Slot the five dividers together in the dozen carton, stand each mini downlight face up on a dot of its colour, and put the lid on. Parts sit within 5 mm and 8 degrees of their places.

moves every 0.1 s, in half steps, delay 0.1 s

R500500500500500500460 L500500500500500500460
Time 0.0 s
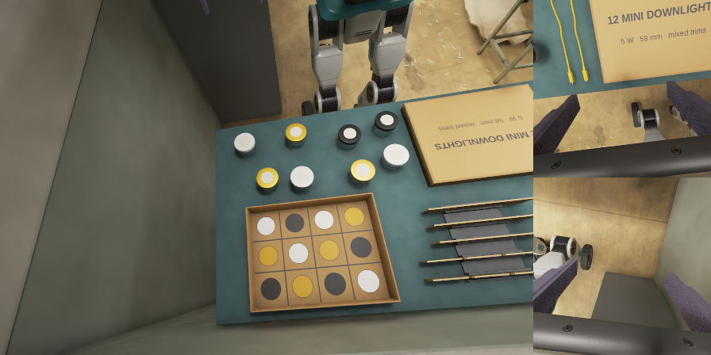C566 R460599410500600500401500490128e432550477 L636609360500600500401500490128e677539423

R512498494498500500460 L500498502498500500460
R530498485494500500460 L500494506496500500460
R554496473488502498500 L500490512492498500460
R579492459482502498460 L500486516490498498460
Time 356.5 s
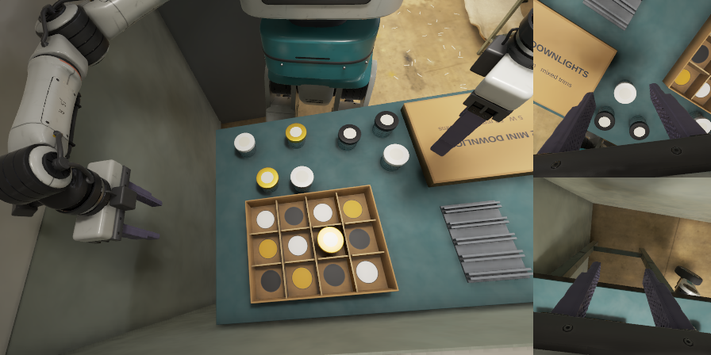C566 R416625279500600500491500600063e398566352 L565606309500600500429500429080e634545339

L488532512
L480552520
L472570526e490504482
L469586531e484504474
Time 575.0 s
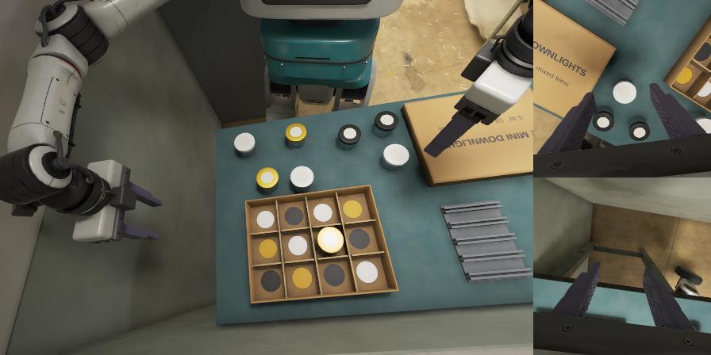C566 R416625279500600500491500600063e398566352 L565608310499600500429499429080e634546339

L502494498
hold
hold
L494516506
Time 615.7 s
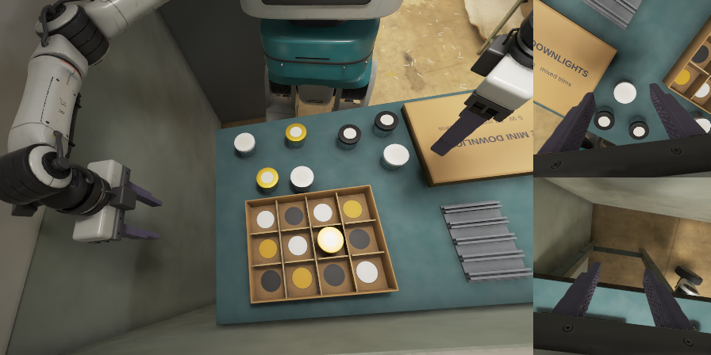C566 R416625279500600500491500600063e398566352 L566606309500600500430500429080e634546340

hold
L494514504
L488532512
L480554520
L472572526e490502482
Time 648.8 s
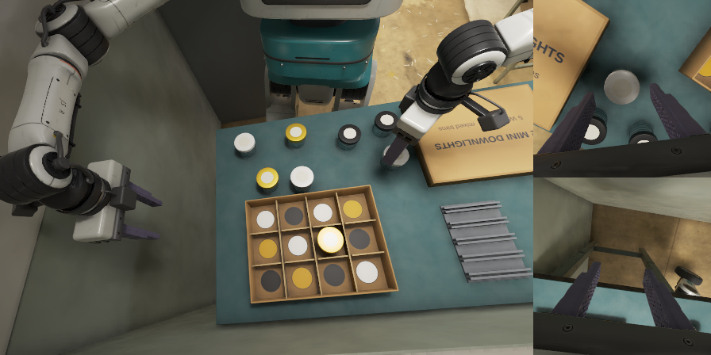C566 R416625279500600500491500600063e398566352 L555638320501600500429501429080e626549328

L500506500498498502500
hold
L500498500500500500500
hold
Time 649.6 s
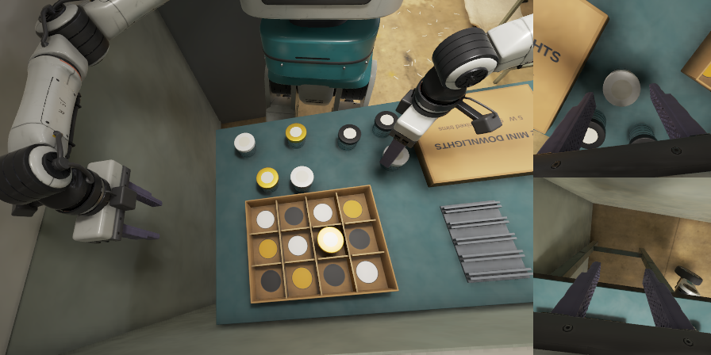C566 R416625279500600500491500600063e398566351 L555640320500600500430500429080e627550328

L522430480
L528414474
L530406471
L528412474
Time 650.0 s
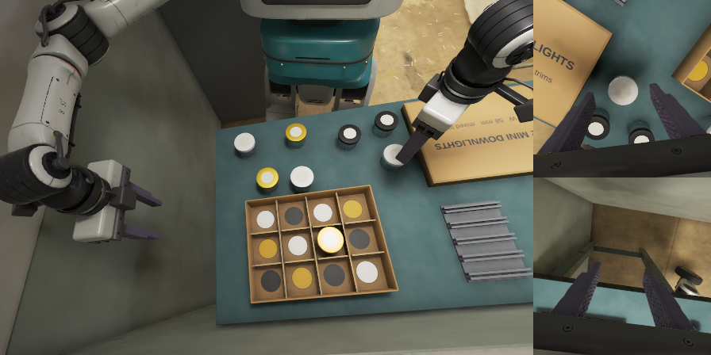C566 R416625279500600500491500600063e398566351 L560625315500600500430499429080e632549335

L524424476
L518444482
L510464488
L506484494
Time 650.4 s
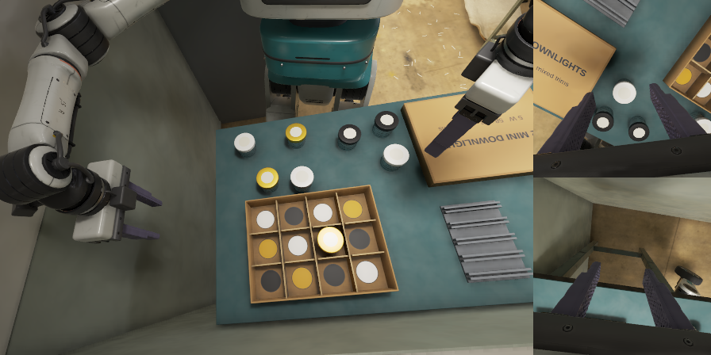C566 R416625279500600500491500600063e398566352 L565608310499600500430499429080e634547339

L502494498
hold
hold
L494516506
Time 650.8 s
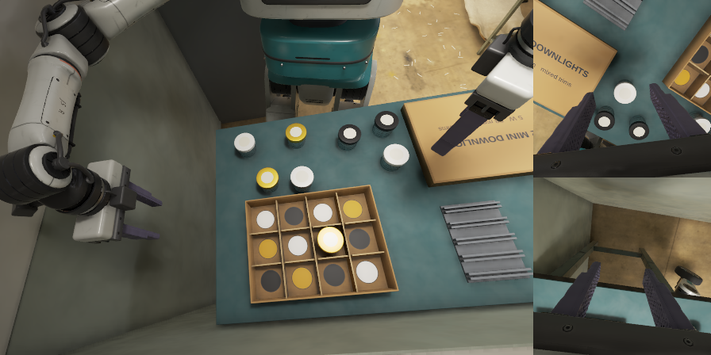C566 R416625279500600500491500600063e398566352 L566606309500600500430500429080e634546339

L486534512e498498496
L478554520
L472570526
L469586533
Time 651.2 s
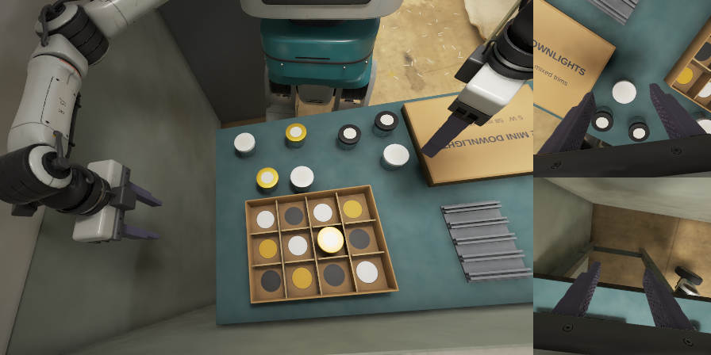C566 R416625279500600500491500600063e398566351 L563612312500600500430500429080e633546338

L469592533
L474586526e477508468
L480574518
L488556510
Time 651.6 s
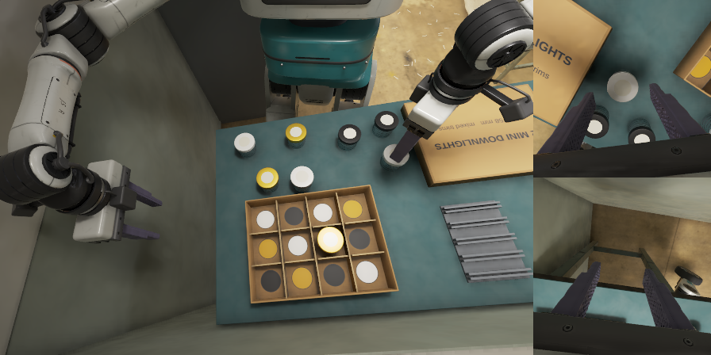C566 R416625279500600500491500600063e398566351 L557632318501600500430500429080e629549331

L494540506
L498520502
hold
hold
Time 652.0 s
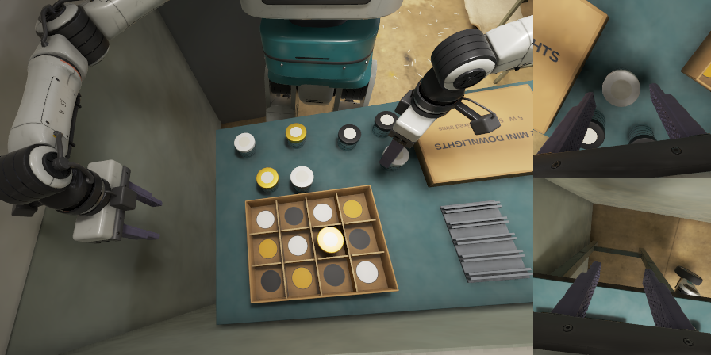C566 R416625279500600500491500600063e398566351 L555641320500600500430500429080e626551327

hold
hold
L504484496
L510468490
L518448484
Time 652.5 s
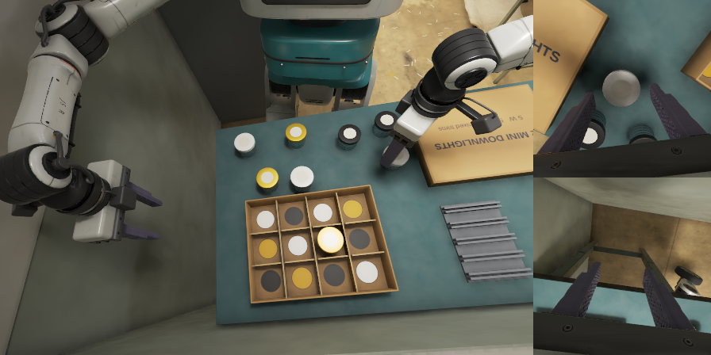C566 R416625279500600500491500600063e398566352 L555640320500600500430500429080e627551328

L522430478
L526414474
L530406471e519480534
L528412474
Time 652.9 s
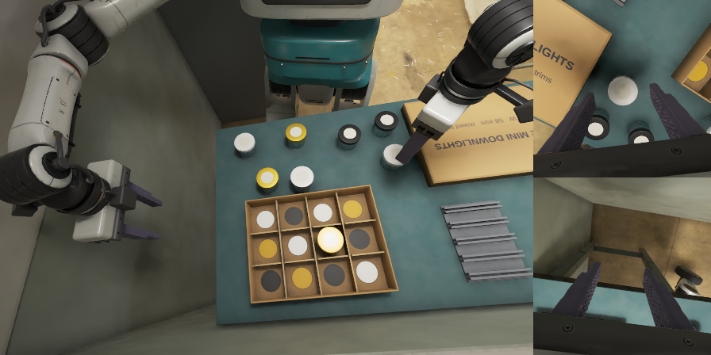C566 R416625279500600500491500600063e398566352 L560625315500600499430499429080e632549335

L524424478
L518444484
L512464488
L504482494
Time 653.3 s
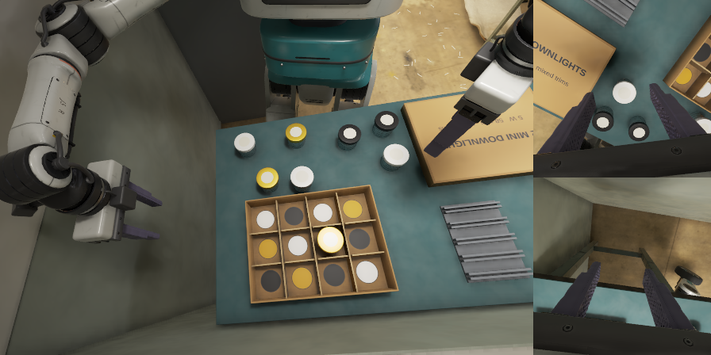C566 R416625279500600500491500600063e398566352 L565608310500600500430499429080e634546339

hold
hold
hold
hold
L496516506
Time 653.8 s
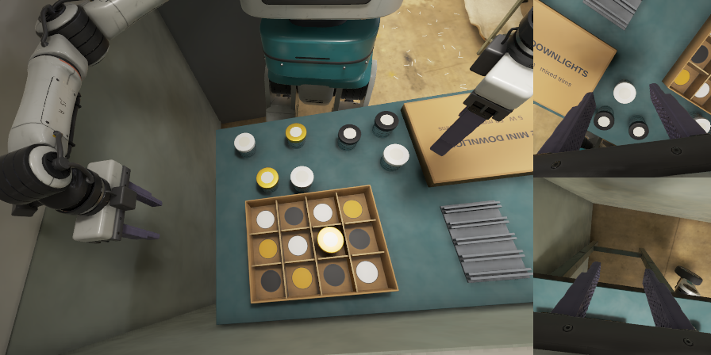C566 R416625279500600500491500600063e398566352 L565606309500600500430500429080e634546339

L488534512
L480554520
L472570526e488502482
L469584531e484500476
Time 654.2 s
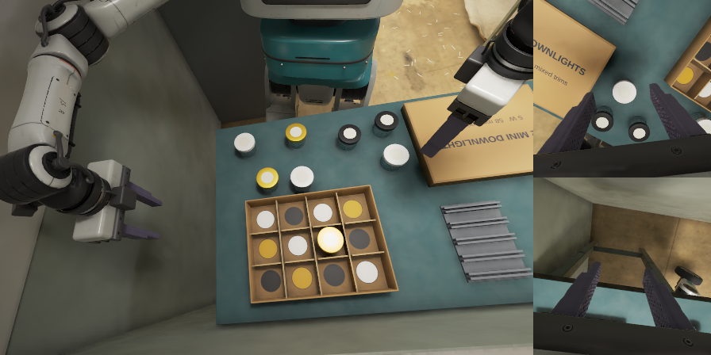C566 R416625279500600500491500600063e398566352 L563613312500600500430500429080e633547338

L469590531
L474586526
L480574520
L488556512
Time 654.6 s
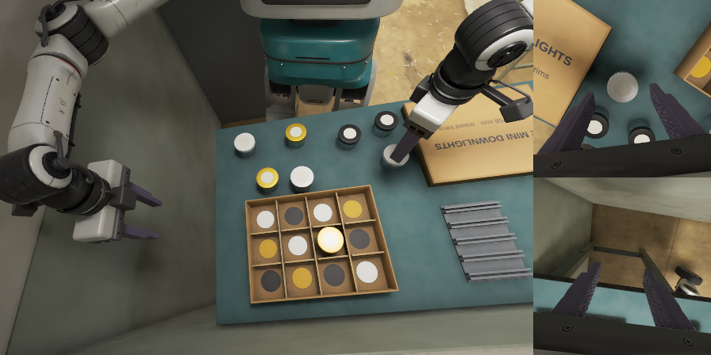C566 R416625279500600500491500600063e398566352 L557632318501600500430500429080e629548331

L494538506
L498520500
hold
hold
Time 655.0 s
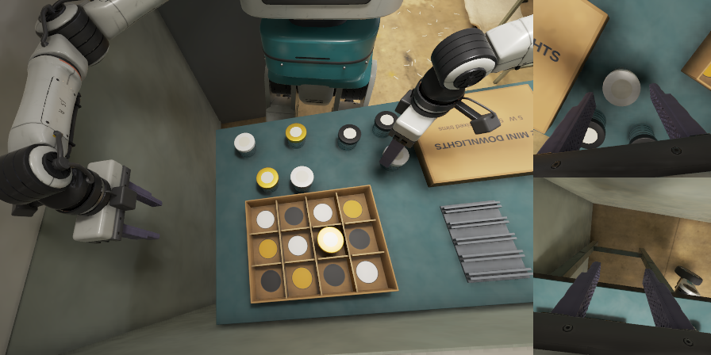C566 R416625279500600500491500600063e398566351 L555641320500600500430500429080e626551327

hold
hold
L504484496
L510466490
L516446484
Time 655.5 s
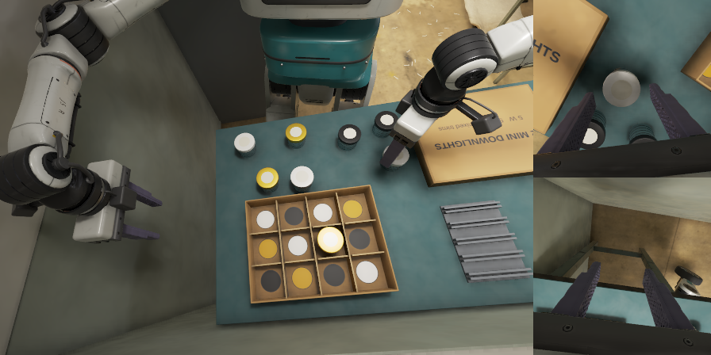C566 R416625279500600500491500600063e398566352 L555640319500600500430500429080e627551328

L522430480e523482534
L528416474
L530406471
L528412474
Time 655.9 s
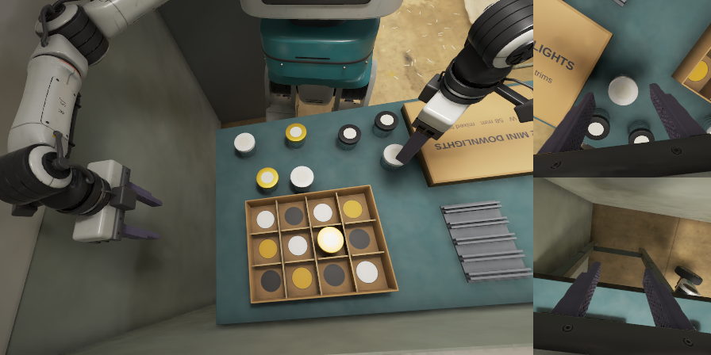C566 R416625279500600500491500600063e398566352 L560625315500600499430499429080e632548335

L524426478
L516446484
L510464488
L506482494
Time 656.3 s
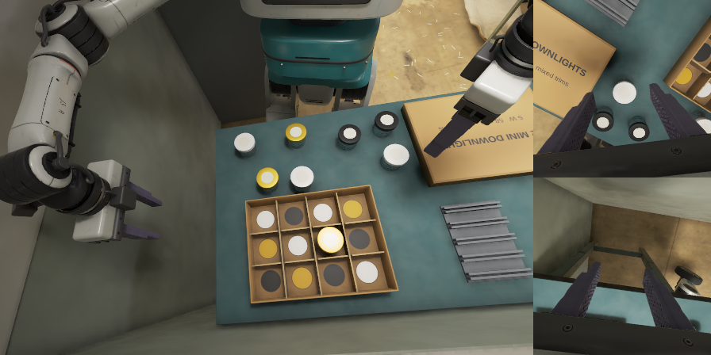C566 R416625279500600500491500600063e398566352 L565608310499600500430499429080e634547339

L502494498
hold
hold
L494516506e498496500
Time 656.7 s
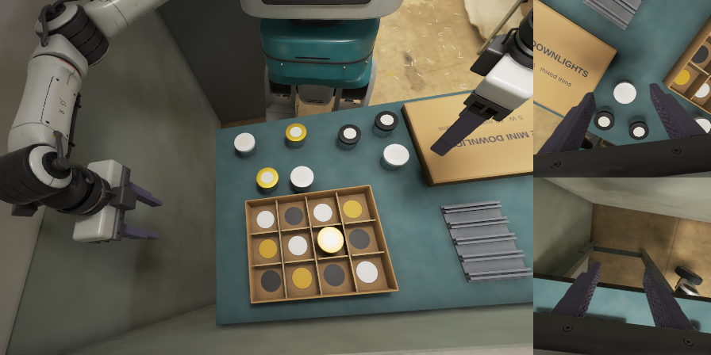C566 R416625279500600500491500600063e398566352 L565606309500600500430500429080e634546339

L488534512e496498496
L480552520e494504488
L474570526e488508480
L469586531e484510472
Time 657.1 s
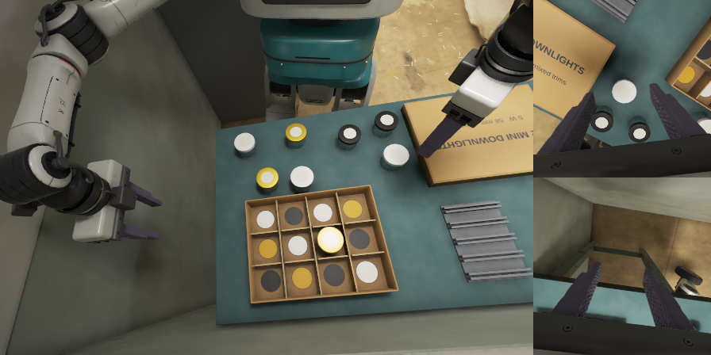C566 R416625279500600500491500600063e398566352 L562615313500600500430500429080e633546338

L469592533e477512466
L474586526e477512466
L480574520
L488556512
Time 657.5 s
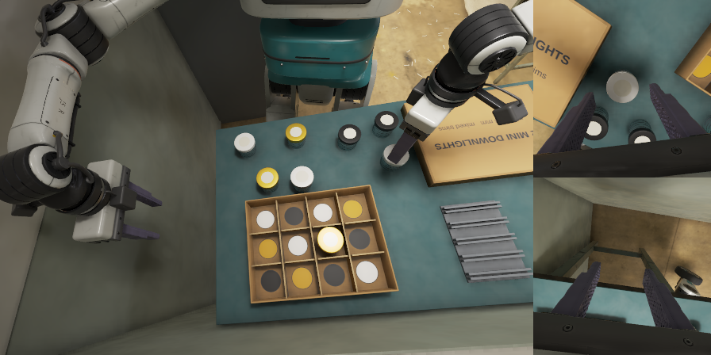C566 R416625279500600500491500600063e398566352 L556634319501600500430500429080e629548331

L494538506
L498520502
L500506500
hold
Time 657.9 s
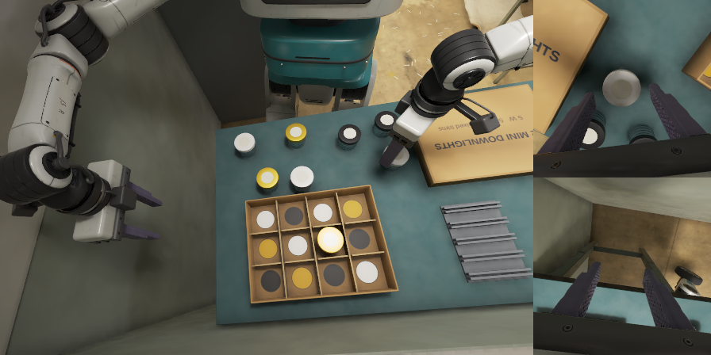C566 R416625279500600500491500600063e398566352 L555641320500600500430500429080e626551327

hold
hold
L504484494
L510466490
L516446484502500500500
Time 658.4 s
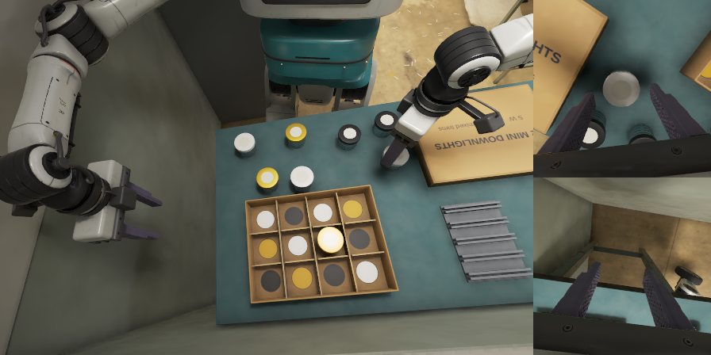C566 R416625279500600500491500600063e398566352 L555638319500600500430500429080e627551328

L522430480
L528414474e521482536
L530406471e519480534
L526412474e512482526
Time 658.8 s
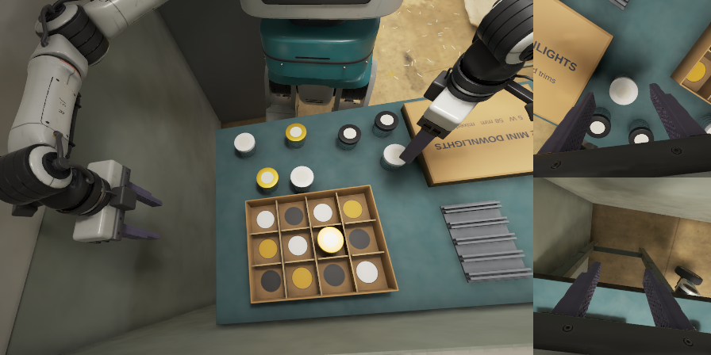C566 R416625279500600500491500600063e398566352 L561622314500600500430500429080e632548335

L524426478
L518446482
L512464488
L506482494
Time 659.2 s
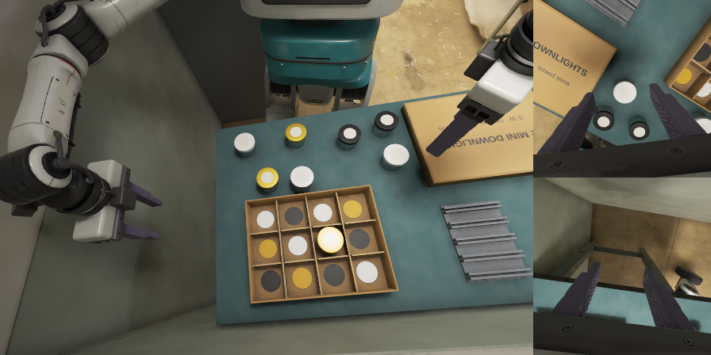C566 R416625279500600500491500600063e398566352 L565607310500600501430500429080e634545339

hold
hold
L494516506
L488534512
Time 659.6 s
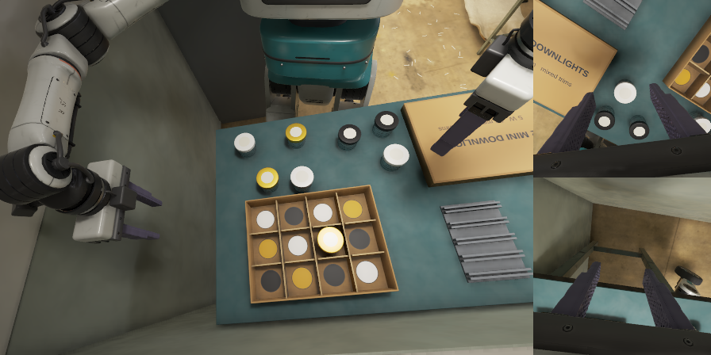C566 R416625279500600500491500600063e398566352 L565606309500600500430500429080e634545340

L480554520
L472570526
L469584531e484506474
L467592533e477508466
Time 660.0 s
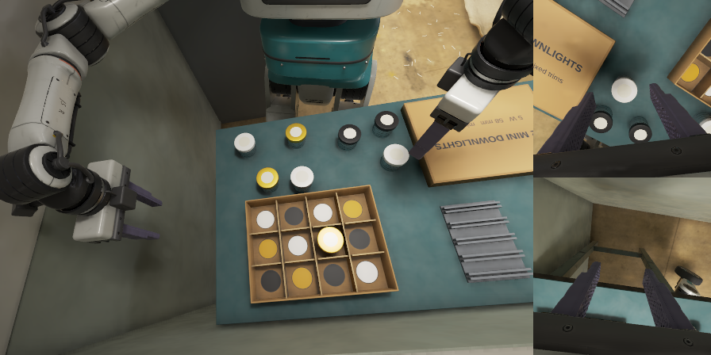C566 R416625279500600500491500600063e398566351 L560619314500600501430501429080e633547336

L472586526e477510466
L480574518
L488556510
L496538506
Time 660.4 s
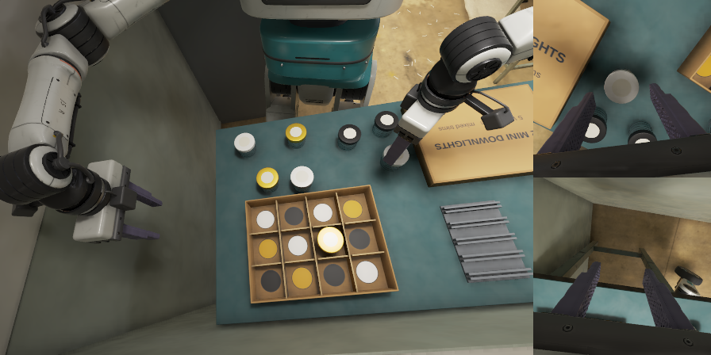C566 R416625279500600500491500600063e398566351 L555637319501600501430501429080e627549329

L500518502
hold
L500500500
hold
L500498500
L504486496
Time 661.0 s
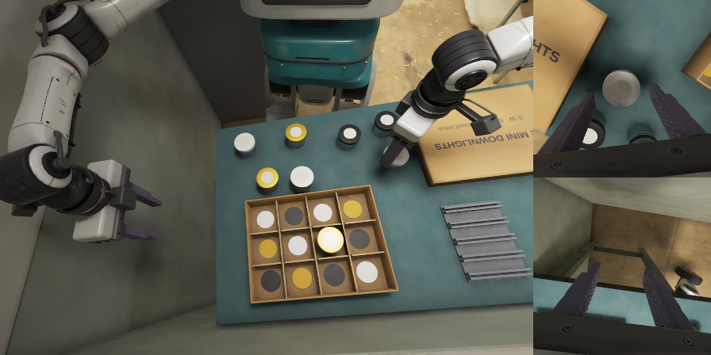C566 R416625279500600500491500600063e398566351 L555641320500600500430500429080e626551327

L510468490
L516446484
L522430478
L526414474e523482536
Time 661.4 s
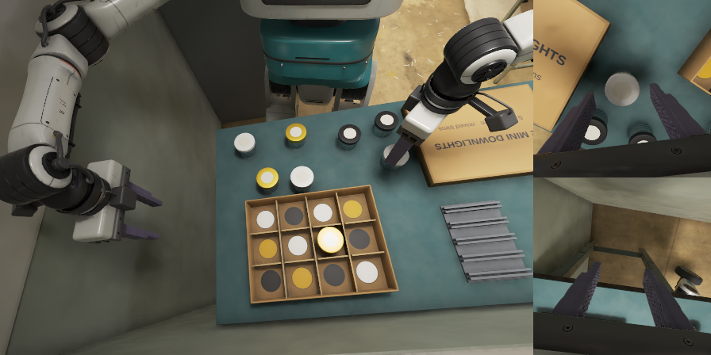C566 R416625279500600500491500600063e398566351 L557634318500600500430500429080e629550331

L530406471e519480534
L528412474e512484526
L524426478
L516446482
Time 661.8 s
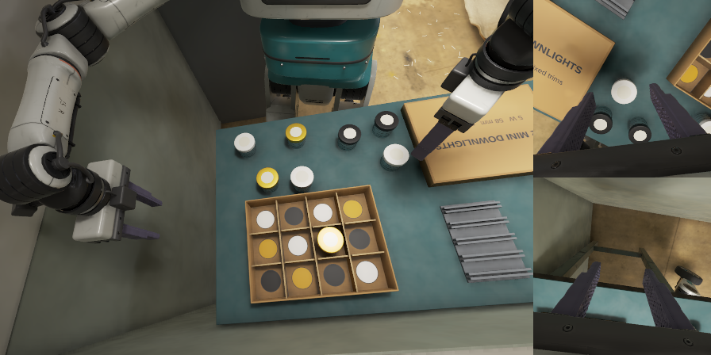C566 R416625279500600500491500600063e398566352 L563615312499600500430500429080e634546338

L512464488
L506482494
L502494498
hold
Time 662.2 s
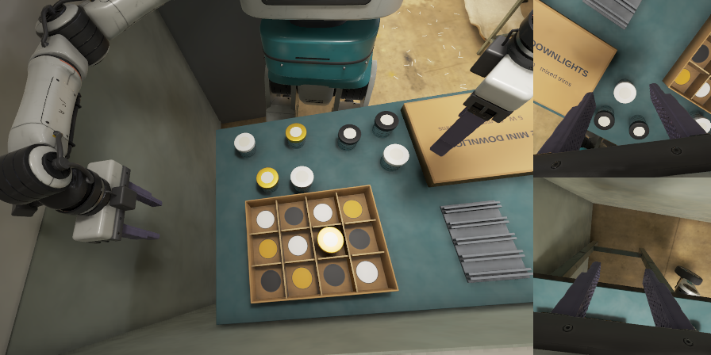C566 R416625279500600500491500600063e398566351 L565606309500600500430500429080e634545340

hold
L494516506
L488534512
L480554520498500500500
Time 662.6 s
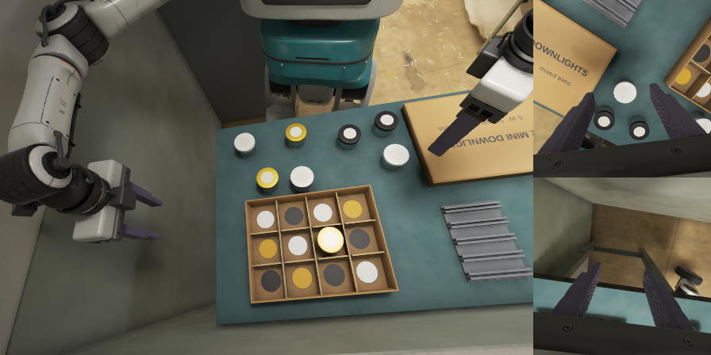C566 R416625279500600500491500600063e398566351 L565608310500600501430500429080e634545339

L472570526e490504482
L469584531e480504472
L467592533e477508466
L472586528e473514464
